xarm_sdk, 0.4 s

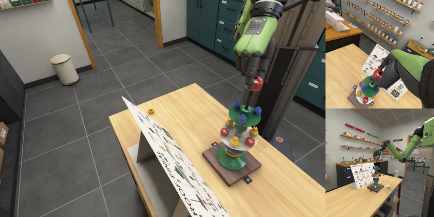R 553 -210 1134, 10 18 -98, 88 -48 0, 18, tips 15 25 124, 16 70 125, 7 45 63, -10 43 55. Camera 975 -286 1403, -68 -28 -67, -31 95 -8
arm.set_servo_cartesian([552.8, -209.8, 1134.1, 179.9, -11.6, 61.5])
arm.set_gripper_position(160)
arm.move_thumb(15.2, 24.5, 124.1)
arm.move_index(15.6, 70.0, 125.2)
arm.move_middle(6.7, 45.1, 62.9)
arm.move_ring(-9.9, 43.0, 55.2)

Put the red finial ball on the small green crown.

arm.set_servo_cartesian([552.5, -209.0, 1122.4, 180.1, -11.3, 61.7])
arm.set_gripper_position(26)
arm.move_thumb(16.4, 41.3, 120.0)
arm.move_index(16.8, 54.3, 121.1)
arm.move_middle(6.7, 44.7, 63.2)
arm.move_ring(-9.9, 42.2, 55.8)
